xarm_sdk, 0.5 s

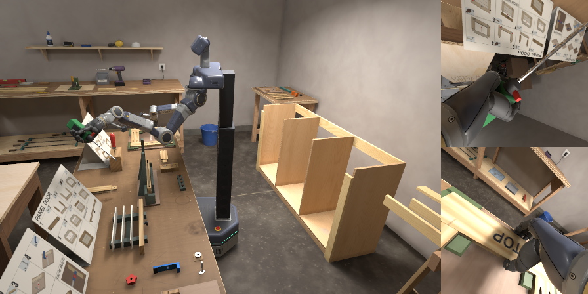R 504 -479 26, 2 -1 -100, 23 -97 1, 62, tips 14 7 124, 21 83 126, 3 83 125, -13 83 122, -28 78 109. L 572 700 456, 25 90 36, -50 -20 84, 0, tips 16 -36 120, 21 -50 123, 5 -43 120, -11 -44 119, -28 -57 109. Base. Camera 13 1811 924, -5 -91 -42, -100 4 3
right.set_servo_cartesian([504.4, -478.8, 26.4, 179.4, -1.2, 13.6])
right.set_gripper_position(545)
right.move_thumb(14.0, 6.5, 124.2)
right.move_index(20.6, 83.2, 125.7)
right.move_middle(3.4, 82.8, 125.2)
right.move_ring(-13.2, 83.2, 121.8)
right.move_little(-27.7, 78.0, 108.9)
left.set_servo_cartesian([571.8, 700.4, 456.3, 66.6, 23.8, 154.8])
left.set_gripper_position(0)
left.move_thumb(16.4, -35.6, 119.8)
left.move_index(20.9, -50.2, 122.6)
left.move_middle(5.0, -42.7, 119.6)
left.move_ring(-11.5, -44.4, 119.0)
left.move_little(-28.1, -56.7, 108.9)
base.move(0.0, 0.0, 0.0)

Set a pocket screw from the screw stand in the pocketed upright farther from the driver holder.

right.set_servo_cartesian([505.3, -477.7, 24.8, 179.6, -1.3, 13.7])
right.set_gripper_position(714)
right.move_thumb(15.6, -1.5, 124.2)
right.move_index(20.6, 92.5, 125.5)
right.move_middle(4.3, 96.3, 124.8)
right.move_ring(-12.3, 92.6, 121.6)
right.move_little(-27.8, 93.9, 108.0)
left.set_servo_cartesian([572.2, 699.9, 457.3, 66.8, 23.9, 154.9])
left.move_thumb(14.5, -58.0, 111.6)
left.move_index(19.2, -34.1, 115.2)
left.move_middle(5.1, -43.1, 119.4)
left.move_ring(-11.3, -44.6, 119.7)
left.move_little(-27.3, -54.0, 108.4)
base.move(0.1, -0.1, 0.0)
